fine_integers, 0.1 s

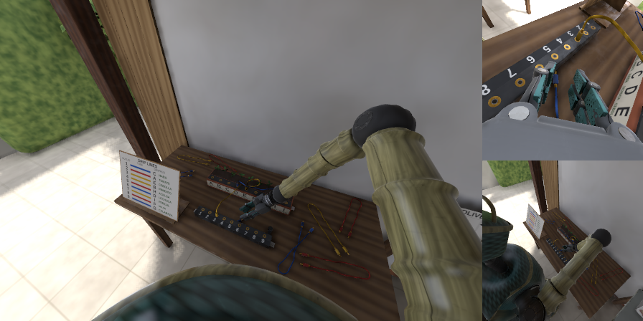R 558 192 68, -37 68 -64, 87 49 1, 35. Base. Head 23 42. Camera 128 32 858, 69 29 -67, 39 -92 0
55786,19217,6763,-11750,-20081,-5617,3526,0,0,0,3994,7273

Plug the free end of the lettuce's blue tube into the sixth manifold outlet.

55533,19224,5459,-12171,-19931,-5762,2827,20,1,0,3989,7273
